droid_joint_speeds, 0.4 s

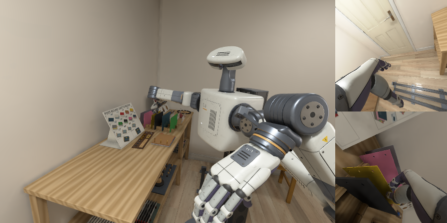R joints 93 47 107 77 133 44 57, 157 -899 149, -37 -44 -82, 77 -64 0, 0, tips 15 39 125, 24 54 126, 6 54 126, -10 40 66, -21 39 59. L joints -3 67 46 123 77 -103 16, 388 464 333, 0 0 -100, -100 0 0, 96, tips 15 12 123, 21 -106 124, 4 -106 125, -13 -107 122, -28 -104 102. Torso joints 690. Base. Camera 592 676 590, -32 -91 -25, -95 32 5

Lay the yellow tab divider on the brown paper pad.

[0.06, -0.05, -0.16, 0.06, -0.08, 0.09, 0.12, 1.00, 0.015, 0.096, -0.065, -0.016, -0.054, -0.032, -0.005, -0.046, -0.035, 0.000, 0.001, -0.006, 0.001, 0.000, -0.003, -0.01, -0.02, 0.00, 0.00, -0.02, 0.00, -0.02, 0.00, 0.000, 0.000, 0.000, 0.000, 0.000, 0.000, 0.000, 0.000, 0.000, 0.000, 0.000, 0.000, 0.000, 0.000, 0.000, 0.006, 0.000, 0.000, 0.000]
